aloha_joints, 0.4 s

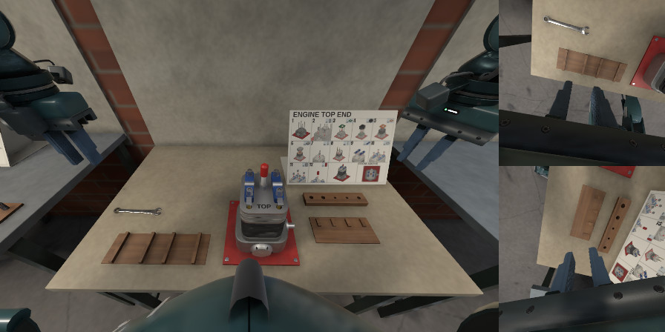R joints 144 68 -124 112 -66 99 101, 374 -331 317, 1 0 -100, 87 49 1, 23. L joints 116 70 -89 111 108 -110 -136, 377 332 319, -1 -1 -100, 0 -100 1, 30. Torso joints 352. Base. Head 0 41. Camera 113 0 527, 75 0 -66, 0 -100 0
[2.016, 1.220, -1.559, 1.930, 1.888, -1.915, -2.378, 0.27, 2.517, 1.184, -2.157, 1.962, -1.160, 1.727, 1.771, 0.21, 0.352, 0.000, 0.000, 0.000, -0.001, 0.719]

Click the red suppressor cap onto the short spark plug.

done
